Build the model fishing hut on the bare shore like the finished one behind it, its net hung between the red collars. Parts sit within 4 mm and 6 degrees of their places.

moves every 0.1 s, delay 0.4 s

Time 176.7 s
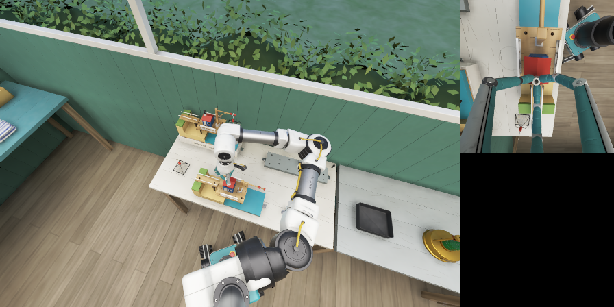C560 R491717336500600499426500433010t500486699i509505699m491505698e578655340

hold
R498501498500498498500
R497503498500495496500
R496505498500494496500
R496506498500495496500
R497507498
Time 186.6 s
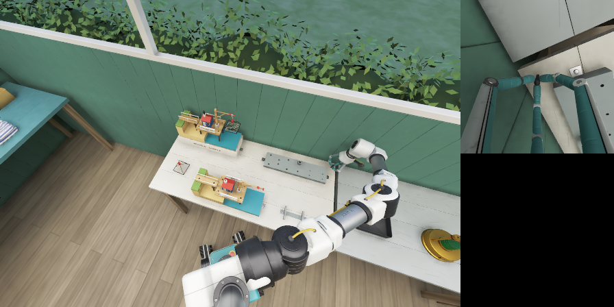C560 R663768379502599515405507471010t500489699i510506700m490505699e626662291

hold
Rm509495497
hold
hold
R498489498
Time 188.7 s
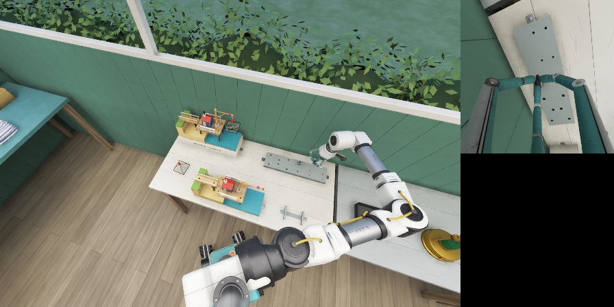C559 R616740373502599516409508460007t500490699i509506699m491505699e632654275

R428477488500495501500
R427477488500494501500
R427477488499494501500
R427476488500494500500
R428476488500495500500
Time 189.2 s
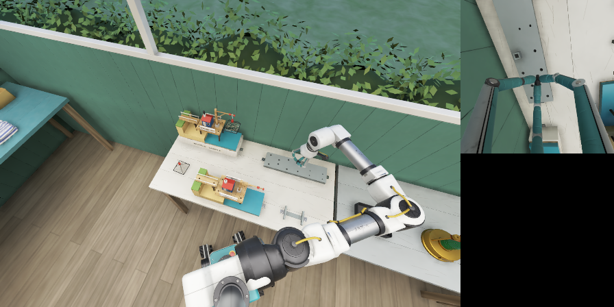C559 R588731369501599515412508453007t500490699i509506699m491505699e630654281

R428477488500495500500e480500543
R428477488500495500500e475499546
R428477488500495500500e472496547
R428477487500494500500e467496548
R428477487499494500500e463494549
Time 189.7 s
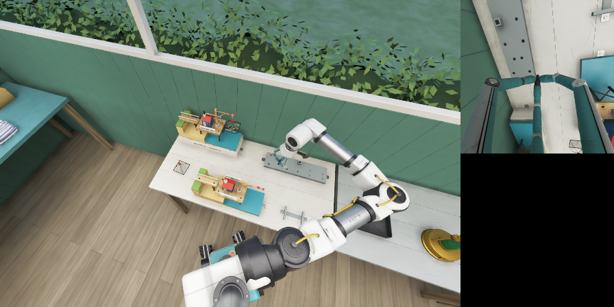C560 R559722365499599516416508447007t500490699i509506699m491505699e624656296

R427477487500494501500e458492548
R428477485500495501500
R428478483500495501500
R430481477500496500500
R431483473500496500500
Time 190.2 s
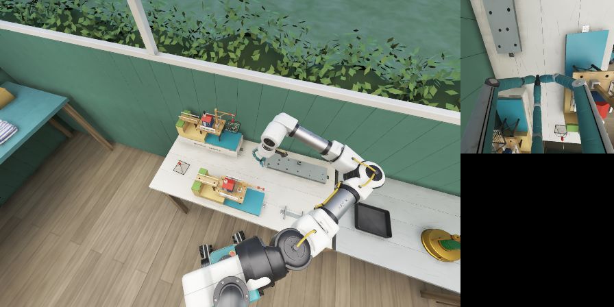C560 R531714361498599515420508441007t500490699i509506699m491505699e610654317

R434487465500497500500e446490535
R439491458500497500500e447490529
R453499452
R470506451
R488512462
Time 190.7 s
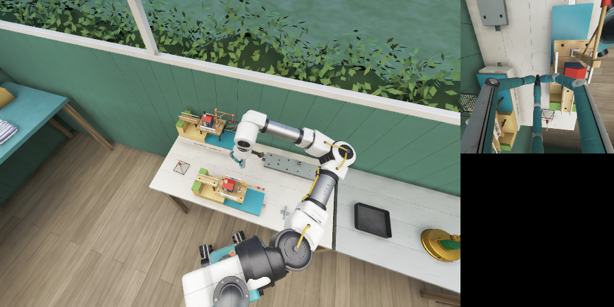C560 R503707353497599515424508436007t500490699i509506699m491505699e589650335

R500514476
R505511489
hold
hold
hold
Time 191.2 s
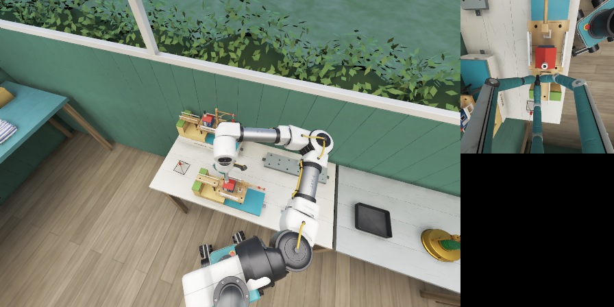C560 R490707337497599515425508434007t500490699i509506699m491505699e578649341

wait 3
R499500499
R500500499
Rt500505499i491496496m509494496
hold
hold
